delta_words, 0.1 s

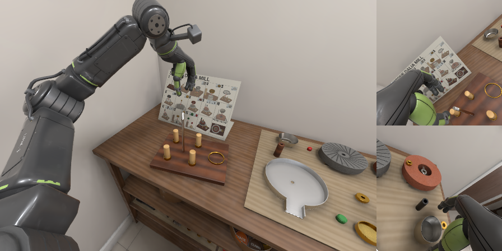R 713 447 188, 1 100 0, 88 -1 47, 90, tips 15 -5 125, 24 99 125, 6 99 125, -10 40 66, -21 39 59. L -14 201 486, -1 100 0, -54 0 -84, 40, tips 15 -19 124, 24 -74 125, 6 -74 125, -10 -40 66, -21 -39 59. Base. Head 28 36. Camera 526, 0 58 81, 100 0 0

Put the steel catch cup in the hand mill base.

R right 1 down 4 close 2t500503500i500496500m500496500r500500500l501500499 L right 0 tipaway 0 close 1t500500500i500500500m500500500r500500500l500500500 B500500500
